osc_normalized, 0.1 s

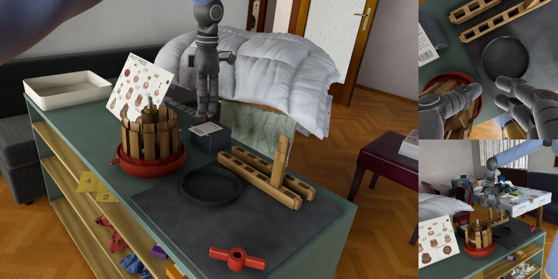R 761 29 252, -1 -1 -100, -44 -90 2, 20, tips 0 -22 177, 15 21 178, -15 21 178. Base. Camera 229 -636 600, 57 68 -47, 78 -62 6

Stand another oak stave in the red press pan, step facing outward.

[0.055, -0.085, -0.023, 0.008, -0.002, -0.104, 0.73, 0.000, 0.000, 0.000, 0.000, 0.000, 0.000, 0.000, 0.000, 0.000, 0.000, 0.000, 0.000]
